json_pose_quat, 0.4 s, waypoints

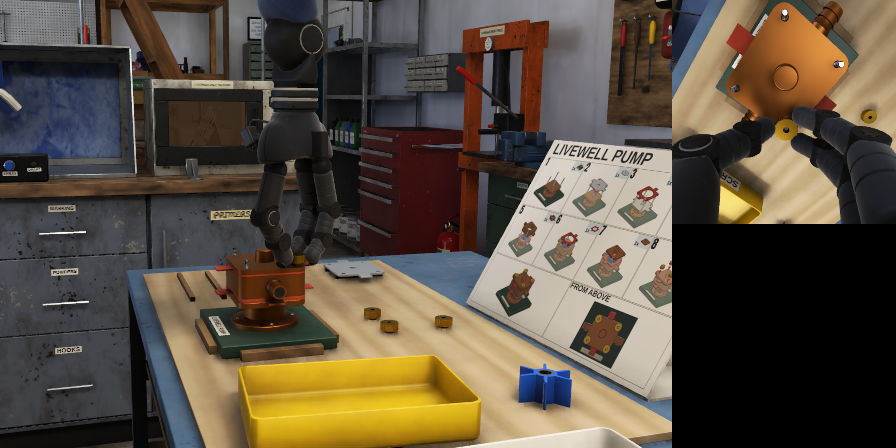R 580 -23 136, 0 0 -100, 91 41 0, 16, tips 0 -21 177, 15 17 178, -15 18 178. Base. Camera 152 -927 331, 47 87 -16, 88 -47 1
{"arm": {"position": [0.580, -0.023, 0.136], "rotation": [0.000, 0.543, 0.839, 0.001], "gripper": 0.016, "thumb": [0.000, -0.021, 0.177], "index": [0.015, 0.017, 0.178], "middle": [-0.015, 0.018, 0.178]}, "base": [0.000, 0.000, 0.000]}

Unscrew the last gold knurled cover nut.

{"arm": {"position": [0.579, -0.024, 0.135], "rotation": [0.003, 0.389, 0.921, 0.002], "gripper": 0.000, "thumb": [0.000, -0.011, 0.174], "index": [0.015, 0.013, 0.176], "middle": [-0.015, 0.014, 0.176]}}
